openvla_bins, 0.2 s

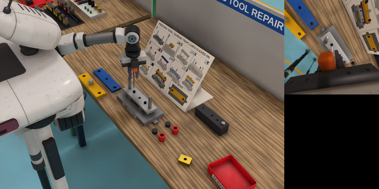R -40 -89 1572, 1 74 67, 98 -15 16, 21. Base. Camera 1140, -1 -75 -66

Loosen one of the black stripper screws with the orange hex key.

128 128 129 130 191 184 0 128 128 128
